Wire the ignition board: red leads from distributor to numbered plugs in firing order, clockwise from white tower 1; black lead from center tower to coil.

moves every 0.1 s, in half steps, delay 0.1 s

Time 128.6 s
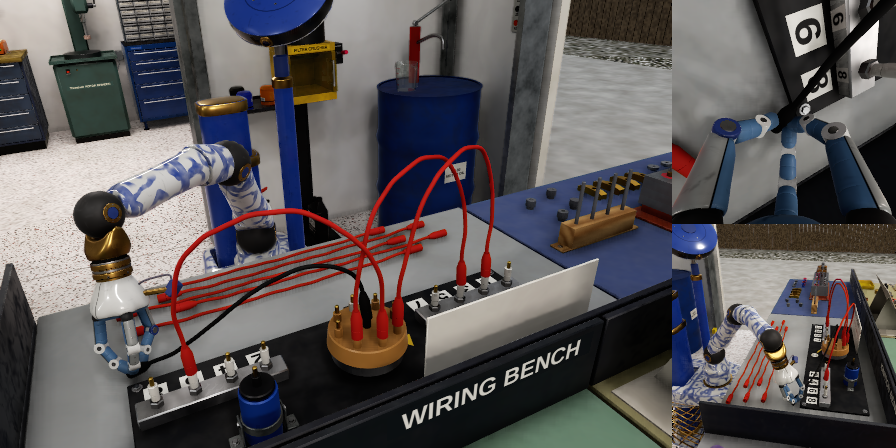C527 R412640412512594468458476413007t500485645i507508644m497509643e441587504

R500474500
R500460500497504497500t500525484i474480475m522481477
R501448502495506493500t500520489i479484483m516484485
R507436506488510488500t500519490i480484484
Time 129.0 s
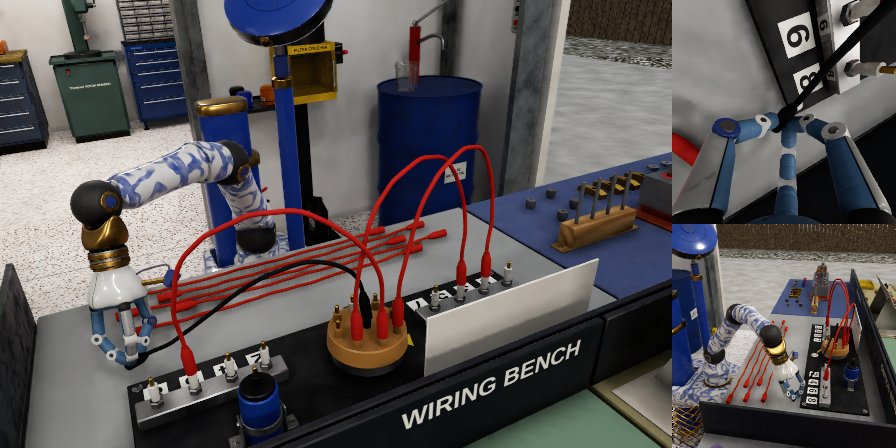C527 R412634412513594467456476414007t500485645i507508644m497509643e440587505

R515430511483514481500m515484485
R531428517481518476500t500520489i480484483
R544432522480520474500
R555438527480520474500
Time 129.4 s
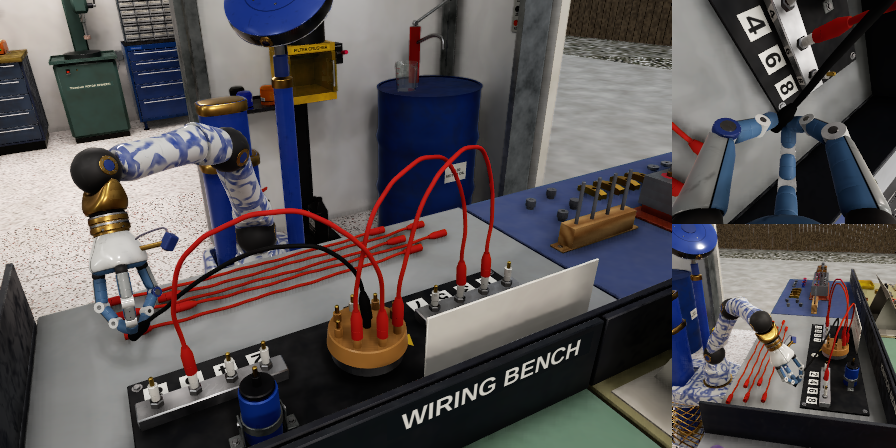C527 R417619414521586454443473422007t500485645i507508644m497508643e440582512

R560444529479518476500
R565450529479518476500
R568452528480518474500
R572456521480518474500
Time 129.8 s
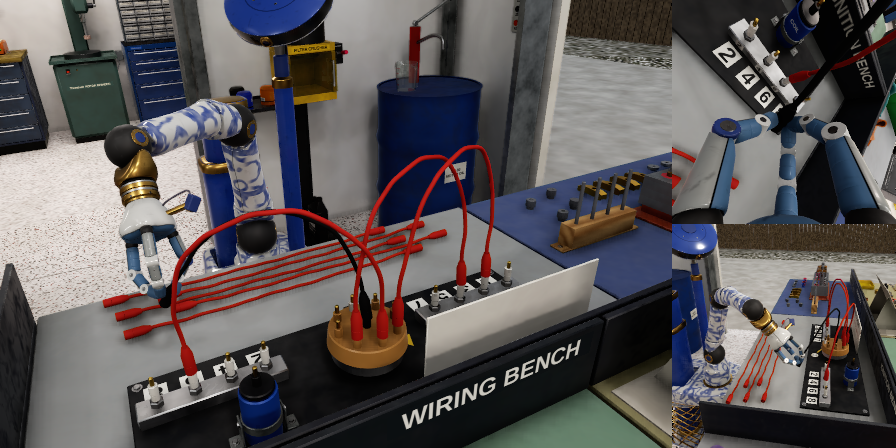C527 R430607419528574439428474436007t500485645i507508644m497508643e442574531

R575462512481520476500
R577472493479520476500
R578484473478518474500
R569496453480518474500t500522488i479483482m517484484
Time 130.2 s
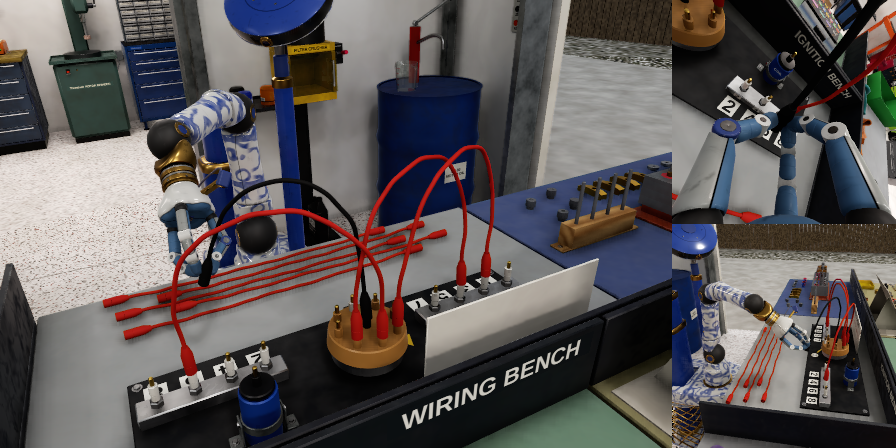C527 R446600419530558424416480451007t500485645i507508644m497508643e439571546

R557502439481518476500t500524485i476482478m520482480
R547508426483516481500t500527483i473480474m523480476
R538508421487512486500t500528482i471479472m524480474
R532506417492506492500
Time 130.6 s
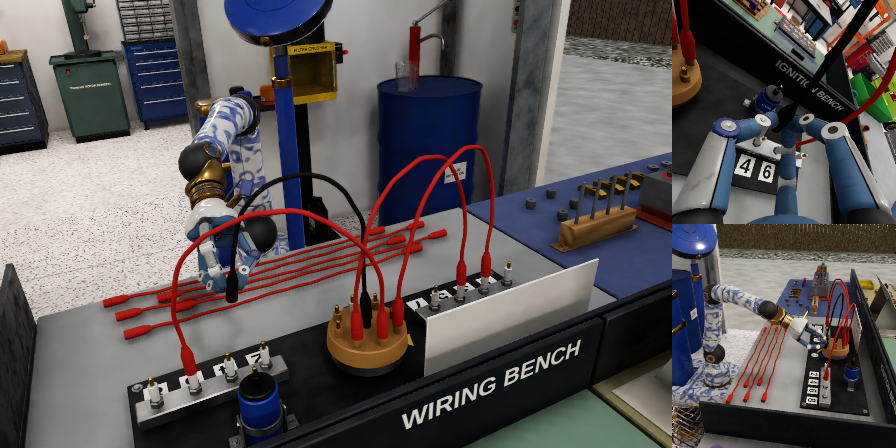C527 R458600406529544415408489463007t500485645i507508644m497508643e442571542

R528506418
R524504424497500499500e539526427
R521504432
R518502445
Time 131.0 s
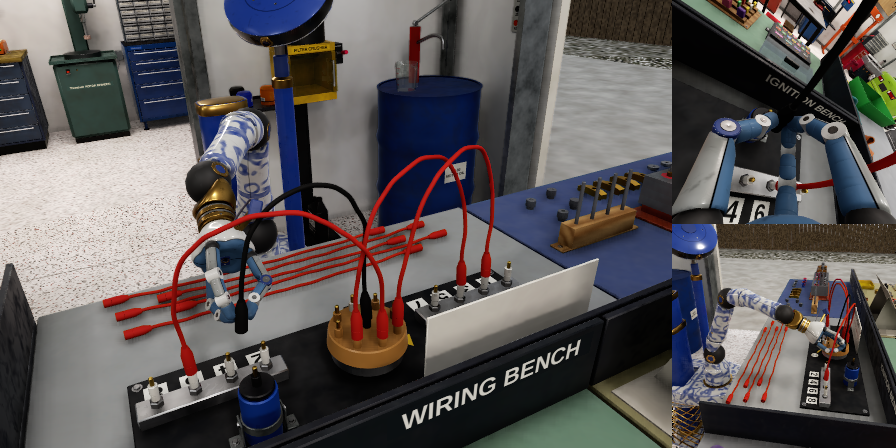C527 R464601390528541413407490465007t500485645i507508644m497508643e450575527

R514502455
R510502467t500526484i474481475m522481477
R508502477t500523487i476482479m519482481
R503500488t500520489i480484483m515485485
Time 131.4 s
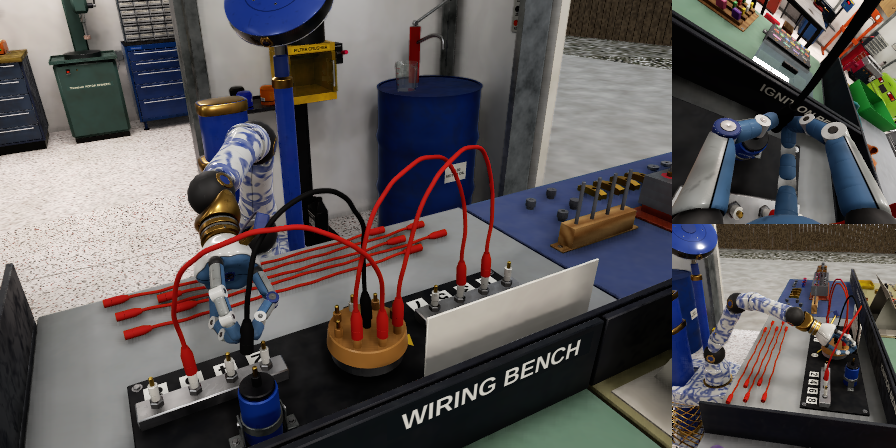C527 R466602381528541413407490465007t500485645i507508644m497508643e454580517

hold
R500500500
hold
hold
R501506502500502496500
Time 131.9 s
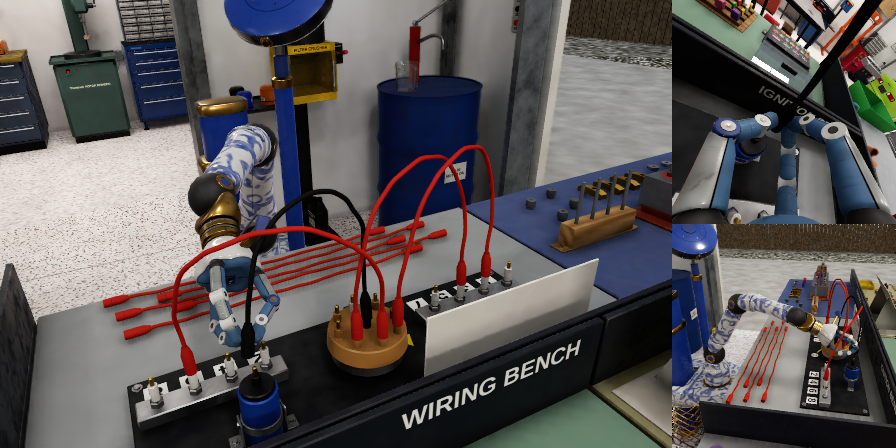C527 R467602380528541413407490465007t500485645i507508644m497508643e455581516

R502514506501504493500
R503520507502504488500
R503522507503504486500
R501520506503504488500
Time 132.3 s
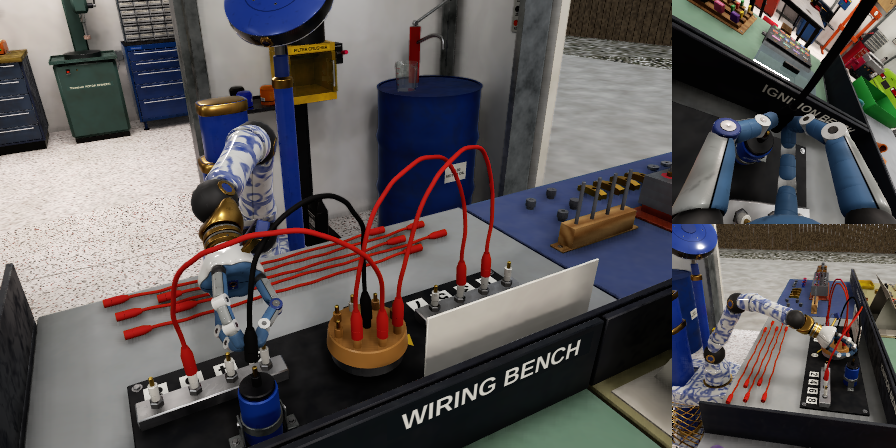C527 R467605381529539413406496467007t500485645i507508644m497508643e454580517

R502516504502502490500
R501512502
R500510500
R501512502
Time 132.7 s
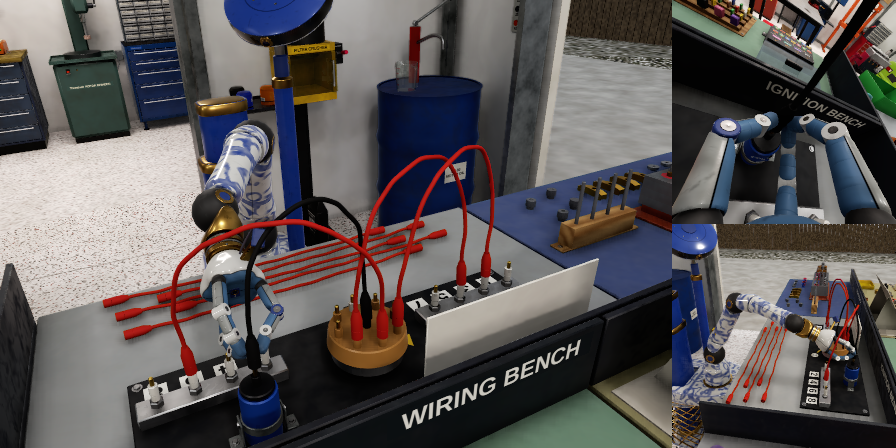C527 R468608382530539413405502469007t500485645i507508644m497508643e453580518

R500512500
R500510500
R500512500
R500516500t500523487i477483480m518483482
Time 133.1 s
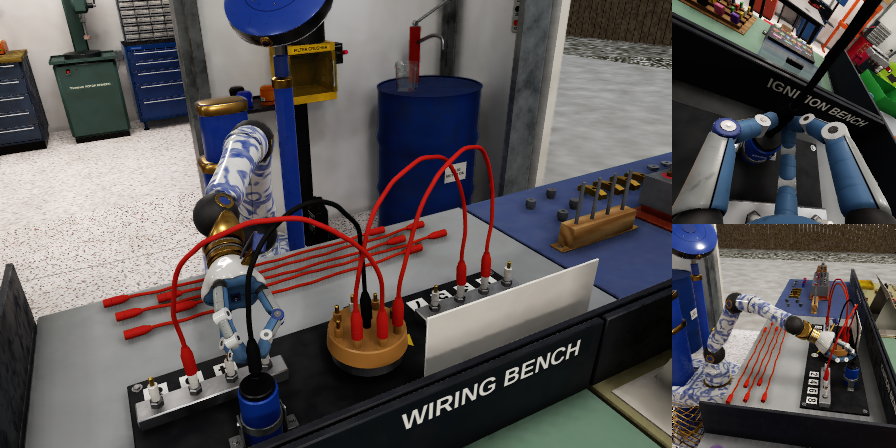C527 R468610382530539413405502469007t500485645i507508644m497508642e453580518

R502518499t500525485i474481476m521481479
R501518497t500528482i471480472m523480476
R503520497
R503524497
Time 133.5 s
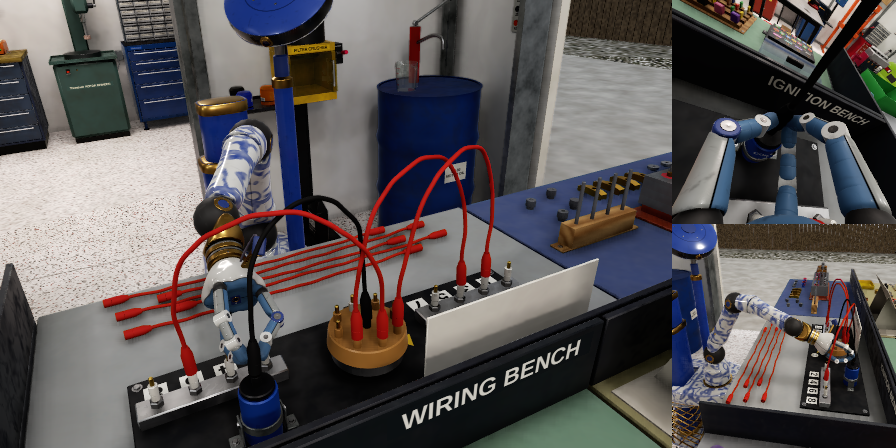C527 R467611382530538412405502469007t500485645i508507644m499508641e452580518

R502526495
R502524495
Rt500525485i467482471m518482480
Rt500525484i466482471
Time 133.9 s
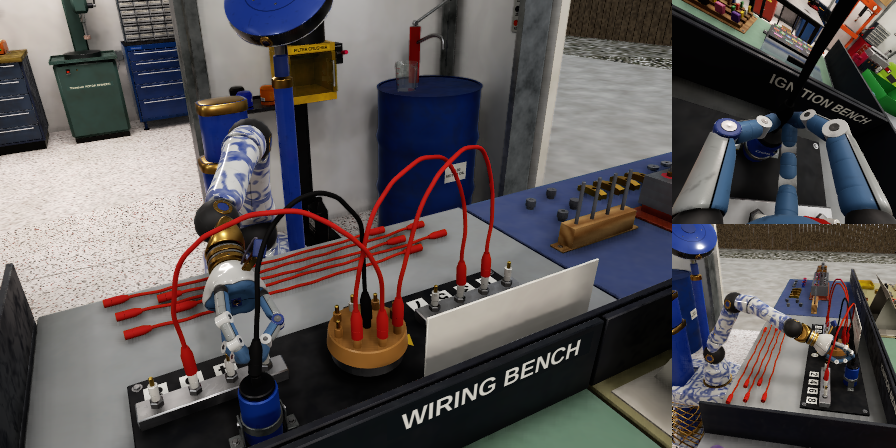C527 R467613383530538412405503469006t500487644i512506645m502506640e452579518

hold
R502518490
R503518488
R505516485
R506518484
R506520482
